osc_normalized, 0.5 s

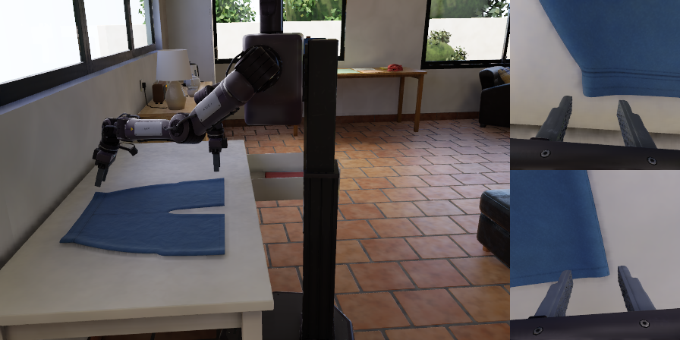R 294 -209 238, 0 0 -100, 13 -99 0, 52. L 688 -10 239, 34 6 -94, -18 98 0, 52. Base. Camera -71 1441 771, 12 -94 -31, -99 -12 -2

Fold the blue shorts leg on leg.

[0.008, 0.023, -0.013, -0.002, -0.002, 0.050, 0.05, 0.009, -0.014, -0.020, -0.007, -0.008, 0.011, 0.05, 0.000, 0.000, 0.000]
